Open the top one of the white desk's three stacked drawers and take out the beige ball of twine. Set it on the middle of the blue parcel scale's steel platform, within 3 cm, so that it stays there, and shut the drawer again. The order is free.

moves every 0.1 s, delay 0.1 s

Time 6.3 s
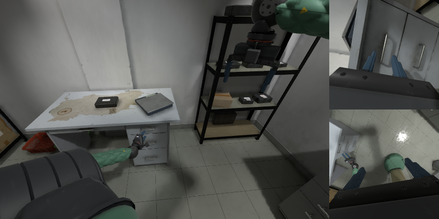C536 R569553352500600500576499435110e653517260 L461703442529517594501598482042e361642314

L508501530
L506501523500500500500
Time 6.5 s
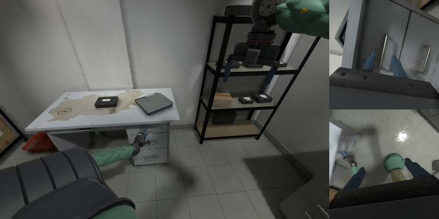C536 R568553352500600500576499435110e653516260 L463704449529516594501598483042e365644317

L505501518
L504500513500500500460
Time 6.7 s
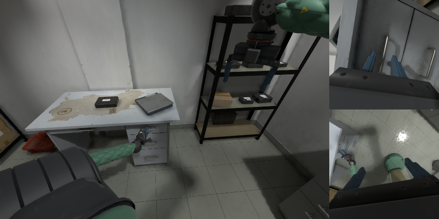C536 R568553351500600500576499435110e653516259 L464705454529516594501598483042e368646319

L502499506500500500460
L500498501500500500460
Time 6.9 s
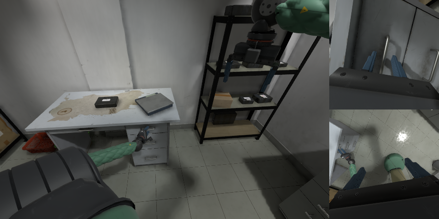C536 R568553351500600500576499435110e653516259 L465705457529516594501598483029e369646320

hold
hold
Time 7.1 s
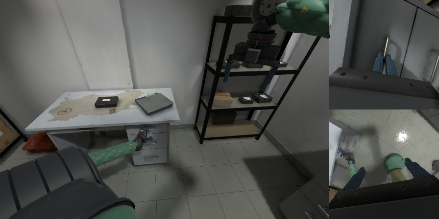C536 R568553351500600500576499435110e653516259 L465706457529516594501598483009e369646320

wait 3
L500497496
L500497487
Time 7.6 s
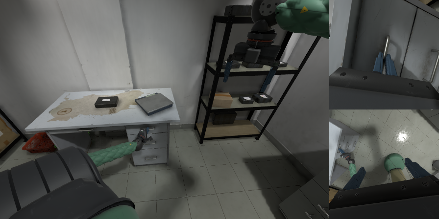C536 R568553351500600500576499435110e653516259 L465706457529516594501598482009e369646320

L501497476
L502497466
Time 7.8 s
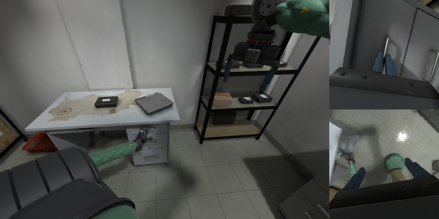C536 R568553351500600499576499435110e653516259 L465705453529516594501598482009e367646317

L503497459501500500500
L503497454
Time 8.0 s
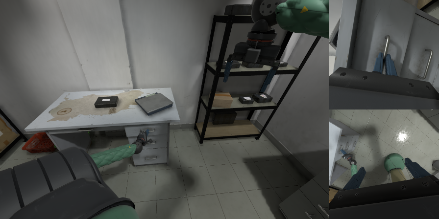C536 R568553351500600500576499435110e653516259 L466705446529516594501598482009e364646313

L503497451
L504497448
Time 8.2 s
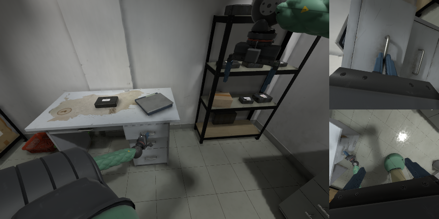C536 R568553351500600500576500435110e653516259 L467705436529516594501599483009e361646308

L503497448
L503497448
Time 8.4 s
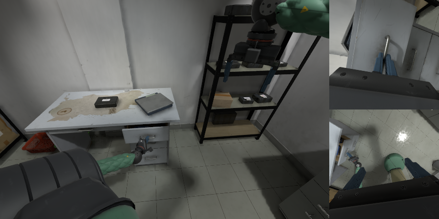C536 R568553351500600500576500435110e653516259 L467705426529516594501599483009e359646301

L503498450
L503498449
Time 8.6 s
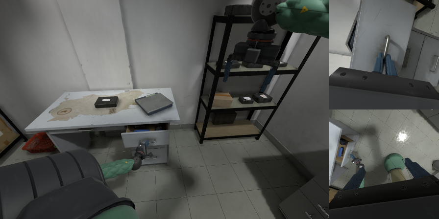C536 R568553351500600500576500435110e653516259 L468705415529516594501599483009e357646295

L502498450
L502498451
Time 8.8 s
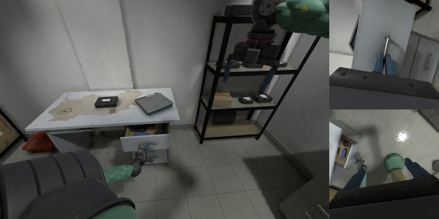C536 R568553351500600500576500435110e653516260 L469706405529516594501599483009e355646289

L502498453500499500500
L502497461500498500500
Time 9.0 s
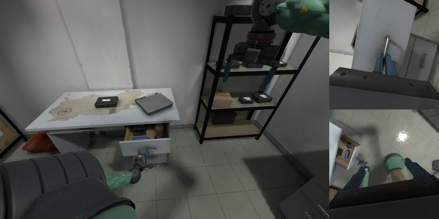C536 R568553352500600500576500435110e653516260 L470706395529516594501599483009e354646283

L501497468
L500497478
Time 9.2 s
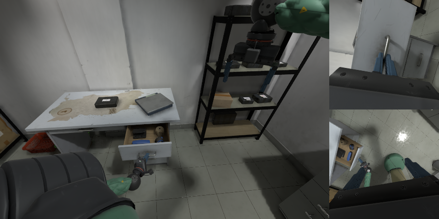C536 R568553352500600500576499435110e653516260 L471706388529516594502598483009e353647279

L500497485501498500500
L499497492
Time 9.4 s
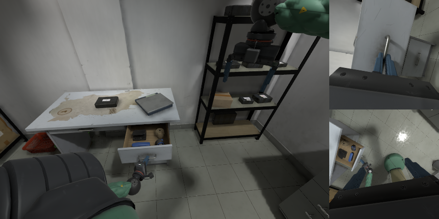C536 R568553352500600500576499435110e653516260 L471706384529516594502598483009e353647277

hold
L498497499500499500500
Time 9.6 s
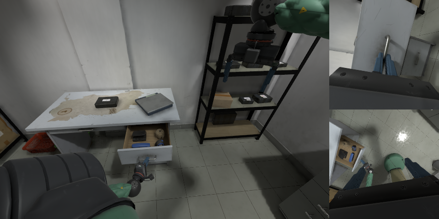C536 R568553352500600500576499435110e653517260 L471706383528516595502599483009e353647276

hold
hold
